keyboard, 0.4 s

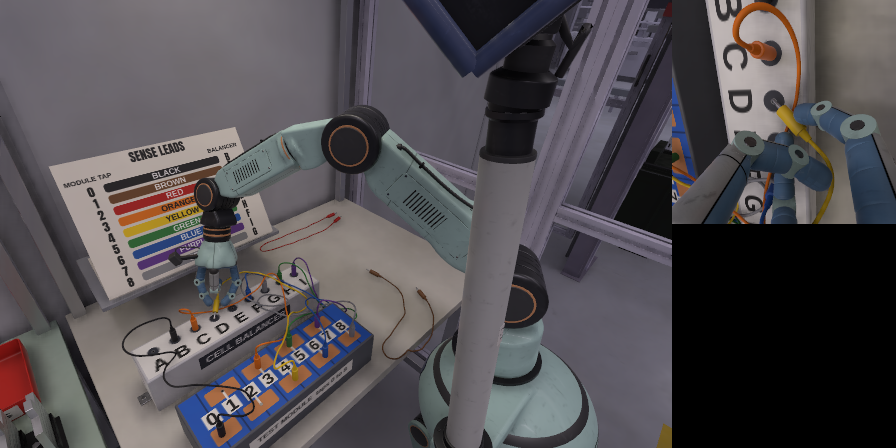R -261 614 610, -5 93 -37, -14 36 92, 28, tips 0 28 103, 16 9 147, -16 10 146. Base. Camera 742, 2 54 84, 100 -3 0

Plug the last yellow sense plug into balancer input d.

> a1 f5 w1 i1
